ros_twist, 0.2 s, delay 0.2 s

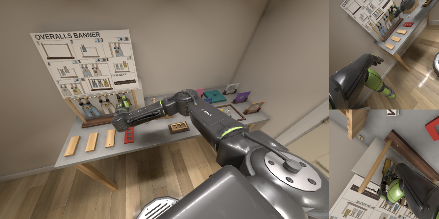R 657 -90 169, 89 -24 38, 38 -4 -92, 4, tips 18 33 107, 19 58 108, 6 45 62, -10 43 56, -22 41 51. L 327 483 239, 0 -1 -100, -81 58 -1, 96, tips 15 12 123, 21 -106 124, 4 -106 125, -13 -107 122, -28 -104 102. Base. Head -30 44. Camera 92 -37 563, 63 -36 -69, -49 -87 0

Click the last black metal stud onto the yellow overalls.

right_twist: {linear: {x: 0.018, y: -0.003, z: 0.014}, angular: {x: 0.00, y: 0.00, z: 0.00}}
right_gripper: {position: 0.000}
right_thumb: {thumb_x: 0.000, thumb_y: 0.000, thumb_z: -0.006}
right_index: {index_x: 0.000, index_y: -0.002, index_z: -0.005}
right_middle: {middle_x: 0.000, middle_y: 0.000, middle_z: 0.000}
right_ring: {ring_x: 0.000, ring_y: 0.004, ring_z: -0.006}
right_little: {little_x: 0.000, little_y: 0.000, little_z: 0.000}
left_twist: {linear: {x: -0.006, y: -0.001, z: 0.002}, angular: {x: 0.00, y: 0.00, z: 0.00}}
left_gripper: {position: 0.096}
left_thumb: {thumb_x: 0.000, thumb_y: 0.000, thumb_z: 0.000}
left_index: {index_x: 0.000, index_y: 0.000, index_z: 0.000}
left_middle: {middle_x: 0.000, middle_y: 0.000, middle_z: 0.000}
left_ring: {ring_x: 0.000, ring_y: 0.000, ring_z: 0.000}
left_little: {little_x: 0.000, little_y: 0.000, little_z: 0.000}
cmd_vel: {linear: {x: 0.000, y: 0.000}, angular: {z: 0.00}}
head: {pan: 0.00, tilt: 0.00}
